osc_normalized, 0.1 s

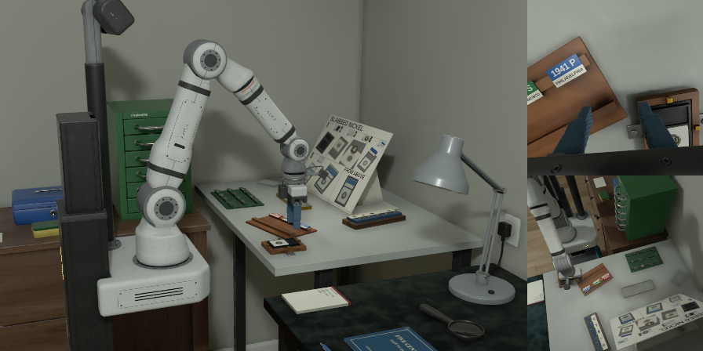R 456 15 51, 0 0 -100, -11 -99 0, 52. Base. Camera -278 -1703 681, 34 91 -25, 94 -35 0

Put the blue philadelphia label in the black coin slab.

[0.089, 0.078, -0.001, -0.011, 0.002, 0.190, 0.05, 0.000, 0.000, 0.000]
